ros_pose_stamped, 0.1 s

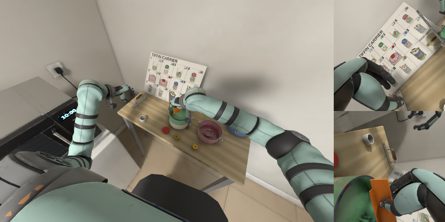R 488 112 151, 46 -11 -88, 22 98 -1, 0, tips 14 35 104, 18 45 105, 3 43 105. L 433 368 190, 30 -6 -95, -93 20 -31, 25, tips 13 -20 104, 17 -58 105, 3 -58 105. Base. Head 20 47. Camera 84 29 592, 61 23 -75, 34 -94 -1
right_pose: {position: {x: 0.4881, y: 0.1121, z: 0.1515}, orientation: {x: 0.104, y: 0.964, z: -0.030, w: 0.242}}
right_gripper: {position: 0.0000}
right_thumb: {thumb_x: 0.0138, thumb_y: 0.0352, thumb_z: 0.1036}
right_index: {index_x: 0.0180, index_y: 0.0450, index_z: 0.1046}
right_middle: {middle_x: 0.0032, middle_y: 0.0428, middle_z: 0.1048}
left_pose: {position: {x: 0.4333, y: 0.3678, z: 0.1903}, orientation: {x: -0.621, y: 0.769, z: -0.121, w: 0.098}}
left_gripper: {position: 0.0252}
left_thumb: {thumb_x: 0.0126, thumb_y: -0.0202, thumb_z: 0.1043}
left_index: {index_x: 0.0172, index_y: -0.0581, index_z: 0.1055}
left_middle: {middle_x: 0.0030, middle_y: -0.0579, middle_z: 0.1053}
base: {forward: 0.0000, left: 0.0000, turn_left: 0.000}
head: {pan: 0.349, tilt: 0.824}

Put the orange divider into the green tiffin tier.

right_pose: {position: {x: 0.4878, y: 0.1116, z: 0.1319}, orientation: {x: 0.103, y: 0.964, z: -0.027, w: 0.243}}
right_thumb: {thumb_x: 0.0179, thumb_y: 0.0664, thumb_z: 0.0842}
right_index: {index_x: 0.0158, index_y: 0.0253, index_z: 0.0937}
right_middle: {middle_x: 0.0047, middle_y: 0.0285, middle_z: 0.0960}
left_pose: {position: {x: 0.4332, y: 0.3683, z: 0.1902}, orientation: {x: -0.621, y: 0.769, z: -0.121, w: 0.099}}
left_gripper: {position: 0.0258}
left_thumb: {thumb_x: 0.0125, thumb_y: -0.0203, thumb_z: 0.1043}
left_index: {index_x: 0.0171, index_y: -0.0582, index_z: 0.1055}
left_middle: {middle_x: 0.0029, middle_y: -0.0576, middle_z: 0.1053}
base: {forward: 0.0001, left: 0.0001, turn_left: 0.000}
head: {pan: 0.347, tilt: 0.823}
